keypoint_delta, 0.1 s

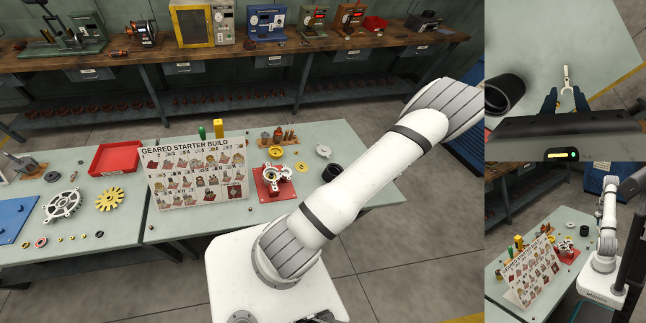R 583 708 423, 0 100 0, 89 0 -45, 31. Base. Head -15 53. Camera 782, 0 80 60, 100 0 0

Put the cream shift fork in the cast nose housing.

R508512500502501500502500499 B500500500 E500500
